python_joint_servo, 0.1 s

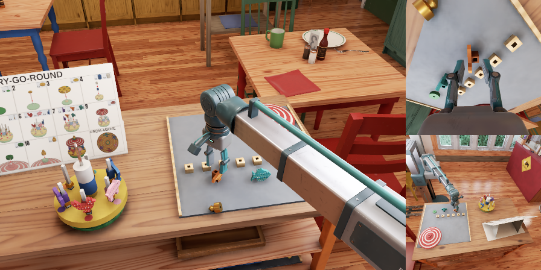R joints 65 91 138 138 0 -91 -104, 360 -667 921, 0 0 -100, 63 -78 0, 37. Torso joints 643. Base. Camera 526 73 1649, -13 -77 -63, -98 18 -1
arm.servo_j([1.135, 1.592, 0.138, 0.138, -0.002, -1.591, -1.817])
arm.gripper.move(0.037)
torso.move(0.643)
base.move(0.000, 0.000, 0.000)

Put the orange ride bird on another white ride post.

arm.servo_j([1.136, 1.552, 0.138, 0.138, -0.002, -1.552, -1.817])
